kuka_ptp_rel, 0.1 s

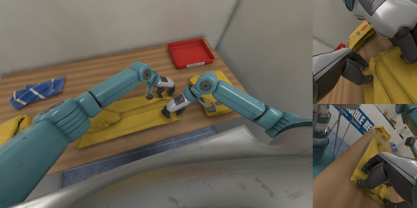R joints 10 42 -27 118 67 -72 -49, 326 -170 18, 1 0 -100, 9 100 0, 30, tips 15 23 124, 21 68 126, 4 68 125. L joints 61 -9 -78 54 71 -49 -31, 444 -174 18, 0 -1 -100, -9 100 -1, 31, tips 15 -24 124, 21 -70 125, 4 -69 125. Torso joints 328. Base. Head -18 61. Camera 122 -20 565, 46 -15 -88, -31 -95 0

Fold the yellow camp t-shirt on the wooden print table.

R: PTP_REL {A1 0.07, A2 -0.10, A3 -0.10, A4 -0.07, A5 -0.09, A6 -0.01, A7 0.04}
R: GRIP(21.0)
R: SET_index({index_x 0.0, index_y -1.8, index_z 0.1})
R: SET_middle({middle_x 0.0, middle_y -1.5, middle_z 0.0})
L: PTP_REL {A1 0.31, A2 0.54, A3 -0.87, A4 0.65, A5 0.59, A6 0.43, A7 0.43}
L: GRIP(22.6)
L: SET_thumb({thumb_x 0.1, thumb_y -1.5, thumb_z 0.0})
L: SET_index({index_x 0.0, index_y 1.4, index_z 0.0})
L: SET_middle({middle_x 0.0, middle_y 1.5, middle_z 0.0})
